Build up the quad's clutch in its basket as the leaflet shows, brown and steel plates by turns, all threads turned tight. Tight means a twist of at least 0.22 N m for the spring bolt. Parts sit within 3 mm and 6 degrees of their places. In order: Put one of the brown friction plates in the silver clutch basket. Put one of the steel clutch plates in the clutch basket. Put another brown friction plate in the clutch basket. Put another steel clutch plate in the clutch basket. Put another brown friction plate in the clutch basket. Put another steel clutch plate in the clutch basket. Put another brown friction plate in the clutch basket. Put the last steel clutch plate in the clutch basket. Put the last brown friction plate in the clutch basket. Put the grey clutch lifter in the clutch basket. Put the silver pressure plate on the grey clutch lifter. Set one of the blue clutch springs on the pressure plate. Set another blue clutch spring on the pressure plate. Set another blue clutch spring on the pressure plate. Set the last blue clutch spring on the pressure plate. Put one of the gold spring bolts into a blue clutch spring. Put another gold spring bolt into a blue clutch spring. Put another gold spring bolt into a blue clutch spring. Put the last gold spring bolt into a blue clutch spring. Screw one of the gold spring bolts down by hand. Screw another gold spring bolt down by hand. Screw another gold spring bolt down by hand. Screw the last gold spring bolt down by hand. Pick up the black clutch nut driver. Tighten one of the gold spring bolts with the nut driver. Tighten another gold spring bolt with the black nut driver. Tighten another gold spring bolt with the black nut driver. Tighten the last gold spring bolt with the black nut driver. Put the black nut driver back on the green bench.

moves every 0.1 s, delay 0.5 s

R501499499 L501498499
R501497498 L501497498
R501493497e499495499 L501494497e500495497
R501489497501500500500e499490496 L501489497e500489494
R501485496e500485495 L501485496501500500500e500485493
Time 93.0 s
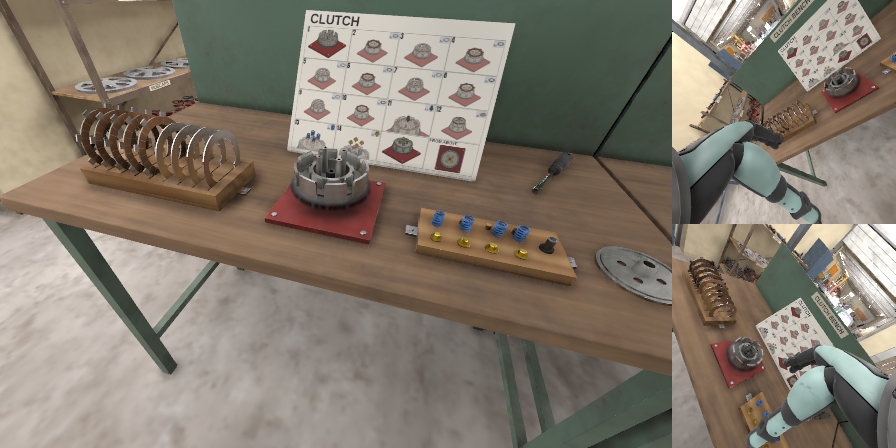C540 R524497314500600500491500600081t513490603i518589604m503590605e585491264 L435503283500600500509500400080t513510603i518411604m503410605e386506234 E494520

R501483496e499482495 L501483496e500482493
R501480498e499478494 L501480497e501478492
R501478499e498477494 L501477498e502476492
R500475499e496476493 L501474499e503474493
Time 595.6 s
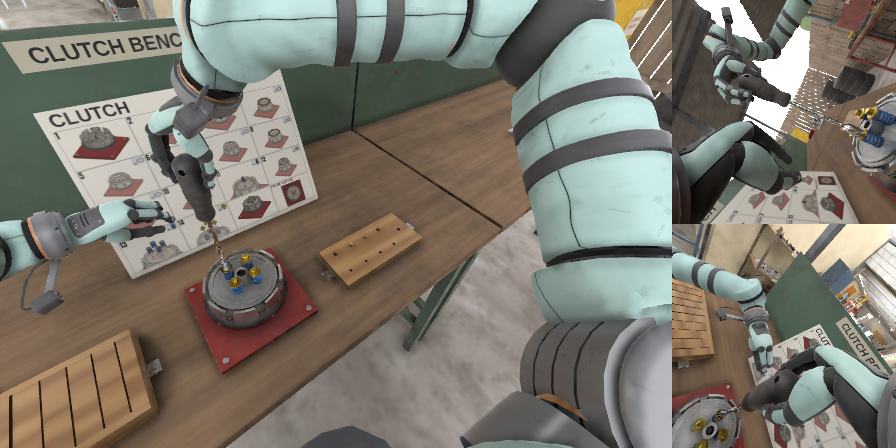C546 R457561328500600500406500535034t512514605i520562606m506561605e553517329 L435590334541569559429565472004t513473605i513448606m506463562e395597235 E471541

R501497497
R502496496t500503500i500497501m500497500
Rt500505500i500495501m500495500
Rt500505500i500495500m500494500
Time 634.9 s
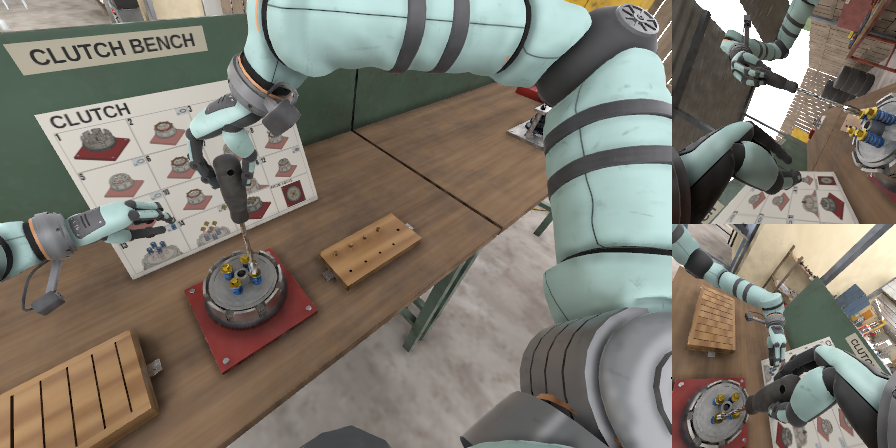C546 R470560325499600500401499515024t506520604i520554604m505560606e567522330 L435591334541569559429565472004t513473605i513448606m506463562e395598235 E471541

Rt515533485i498488496m499478491
Rt496513494i499491497m500491497
Rt494509497i499489497m500497501
Rt493510496i499488496m500499502
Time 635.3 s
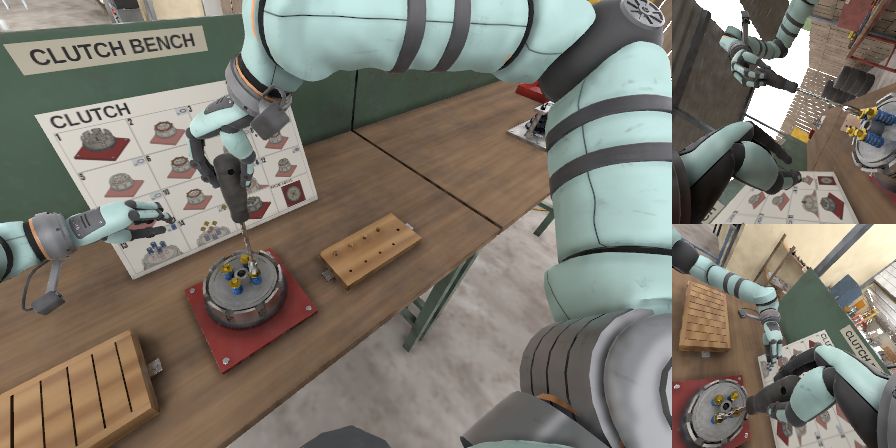C546 R470560326499600500403499525024t507520604i520553604m505560605e566521329 L435591334541569559429565472004t513473605i513448606m506463562e395598235 E471541

Rt492488507i502502502m501508507
Rt492490506i502499501m501505506
Rt493488506i501502501m501508505
Rt497485502i500507500m501513501
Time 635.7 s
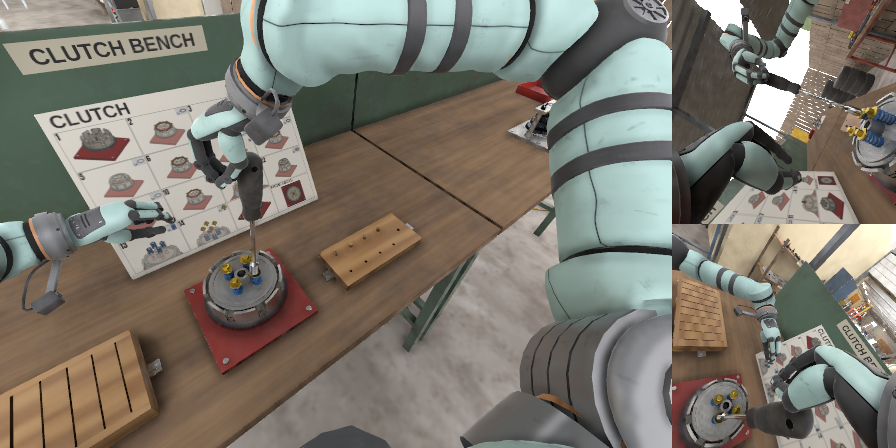C546 R470560325499600500404499529000t522544597i518548603m504539598e566520329 L435591334541569559429565472004t513473605i513448606m506463562e395598235 E471541

Rt499482501i500514500m500517500
Rt500480500i500517500m500519500
Rt500480500i500518500m500519500
Rt500484500i500515500m500516500
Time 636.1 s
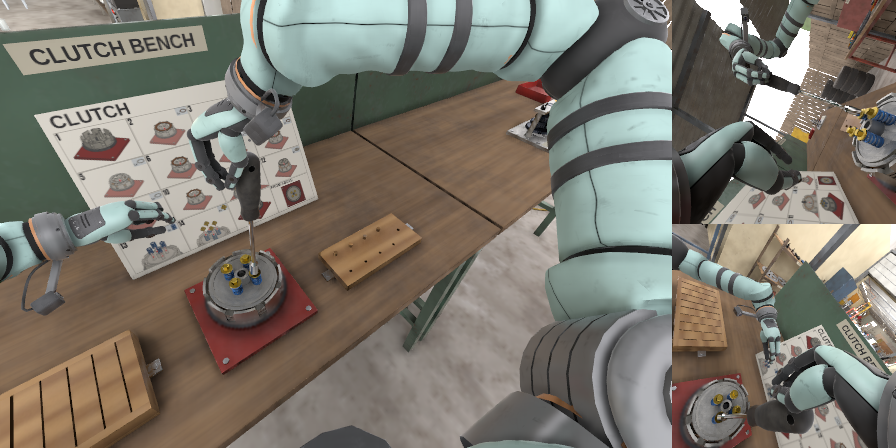C546 R470560325499600500404499530000t515536603i520548605m505544605e566520329 L435591334541569559429565472004t513473605i513448606m506463562e395598235 E471541

Rm500510500
hold
hold
hold
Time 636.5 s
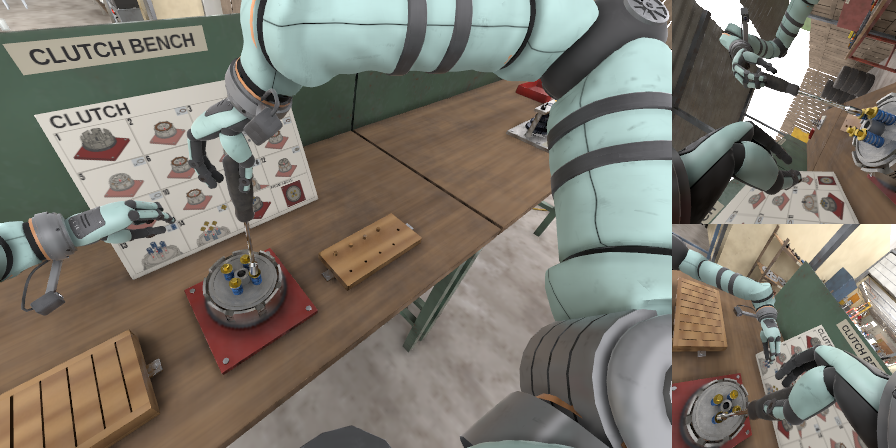C546 R470560325499600500404499530034t513516605i520563605m505563605e566520329 L435591334541569559429565472004t513473605i513448606m506463562e395598235 E471541

hold
hold
hold
R501499499
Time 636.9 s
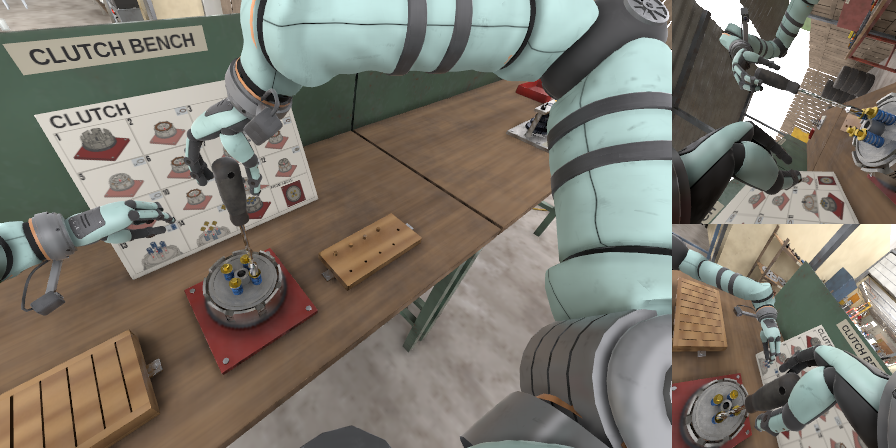C546 R470560325499600500404499530059t513504605i520575605m505575605e566520329 L435591334541569559429565472004t513473605i513448606m506463562e395598235 E471541

hold
R501499500
hold
hold
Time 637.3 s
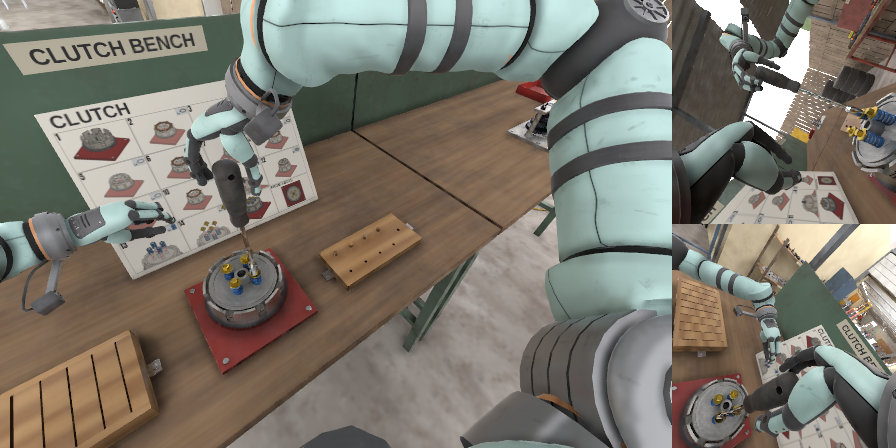C546 R470560325499600500404499530060t513503605i520575605m505576605e566520329 L435591334541569559429565472004t513473605i513448606m506463562e395598235 E471541

R501499499
hold
hold
hold
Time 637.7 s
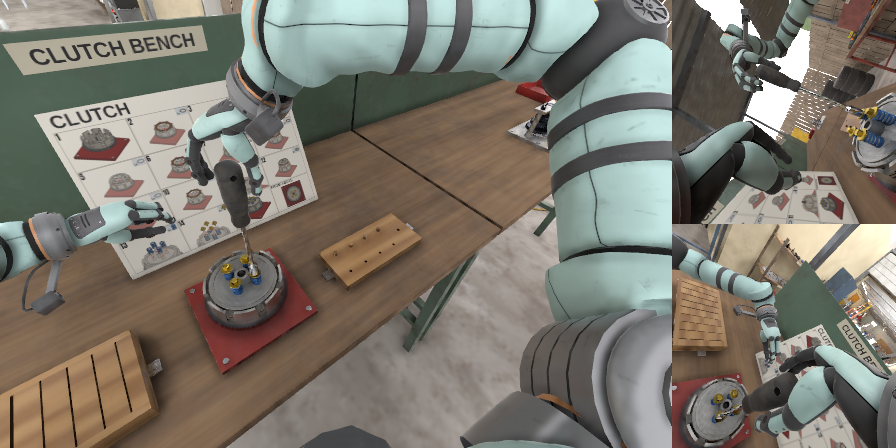C546 R470560326499600500404499530060t513503605i520575605m505576605e566520329 L435591334541569559429565472004t513473605i513448606m506463562e395598235 E471541

hold
hold
R501498499500498500500
R501498499500494500500
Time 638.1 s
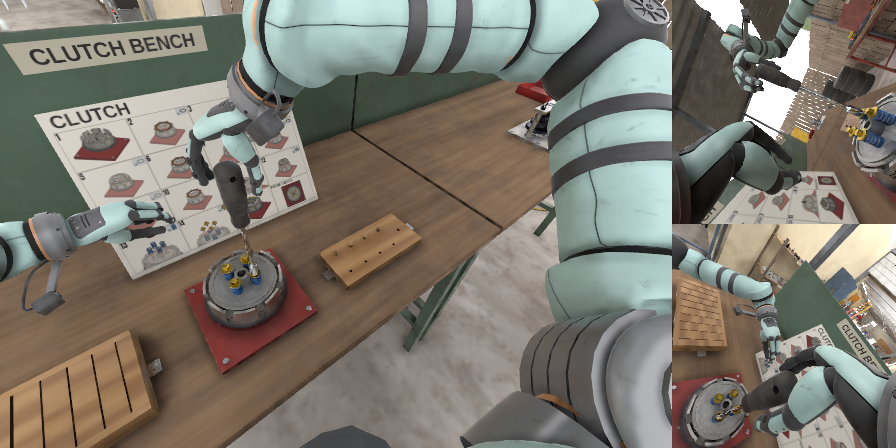C546 R470561326499600500404499530060t513503605i520575605m505576605e566520329 L435591334541569559429565472004t513473605i513448606m506463562e395598235 E471541

R500499499500490500500
R500499499500487500500
R501499499500485500500
R501499499500484500500
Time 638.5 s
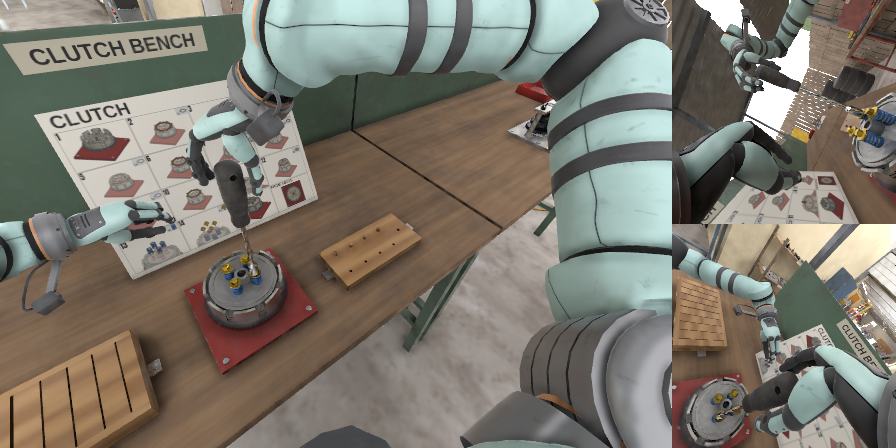C546 R470561326499600500404499529060t513503605i520575605m505576605e566520329 L435591334541569559429565472004t513473605i513448606m506463562e395598235 E471541

R500498499500484500500
R500499499501484500500
R500499499500483500500
R500498499500483500500
